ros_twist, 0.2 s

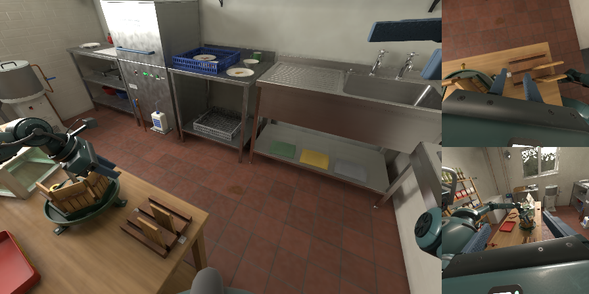R 310 -199 611, 27 96 -7, 96 -27 5, 110. L 530 298 238, 28 -42 -86, -84 -55 0, 36. Base. Head -3 39. Camera 115 -5 648, 78 -4 -63, -6 -100 0

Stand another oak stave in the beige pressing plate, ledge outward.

right_twist: {linear: {x: 0.000, y: 0.000, z: 0.000}, angular: {x: 0.00, y: 0.00, z: 0.00}}
right_gripper: {position: 0.110}
left_twist: {linear: {x: -0.049, y: -0.093, z: -0.027}, angular: {x: 0.01, y: -0.01, z: -0.70}}
left_gripper: {position: 0.037}
cmd_vel: {linear: {x: 0.000, y: 0.000}, angular: {z: 0.00}}
head: {pan: 0.00, tilt: 0.00}
